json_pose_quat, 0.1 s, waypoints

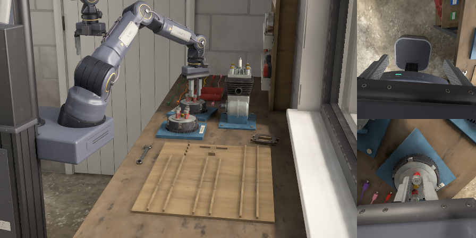R 595 -389 102, 0 0 -100, -75 66 0, 25. L 377 -20 291, 0 0 -100, 0 -100 0, 110. Base. Camera -1390 -1011 668, 90 31 -31, 33 -94 0
{"right": {"position": [0.595, -0.389, 0.102], "rotation": [0.002, 0.414, -0.910, 0.000], "gripper": 0.025}, "left": {"position": [0.377, -0.020, 0.291], "rotation": [0.001, -1.000, 0.000, 0.001], "gripper": 0.110}, "base": [0.000, 0.000, 0.000]}

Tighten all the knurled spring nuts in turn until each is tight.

{"right": {"position": [0.594, -0.388, 0.097], "rotation": [0.002, 0.412, -0.911, 0.000]}, "left": {"rotation": [0.000, -1.000, 0.000, 0.000]}}
